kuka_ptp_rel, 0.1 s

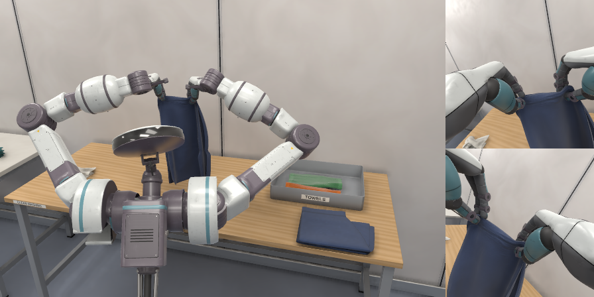R joints 151 54 -69 116 74 -71 57, 708 -118 1289, 43 28 -86, 85 20 49, 5, tips 23 48 151, 30 74 154, 6 73 153. L joints -17 141 102 118 64 -89 93, 679 17 1319, 54 -24 -81, -84 -20 -50, 2, tips 21 -48 152, 30 -69 154, 6 -71 154. Torso joints 253. Base. Camera -1068 -257 1799, 92 0 -40, -1 -100 -2

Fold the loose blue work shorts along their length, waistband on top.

R: GRIP(0.0)
L: GRIP(0.0)
